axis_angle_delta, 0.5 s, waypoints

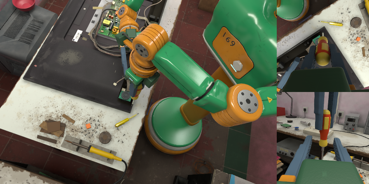R 358 -111 199, 34 94 1, 94 -34 -2, 42. L 384 -48 218, 0 -1 -100, 95 31 0, 25. Camera 546 141 771, -27 -30 -92, -88 45 11

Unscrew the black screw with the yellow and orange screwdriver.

right position: 0.0 0.0 0.0
left position: -0.2 0.2 1.1; rotation: 0.00 -0.01 -1.00 59.3; gripper: 0.0
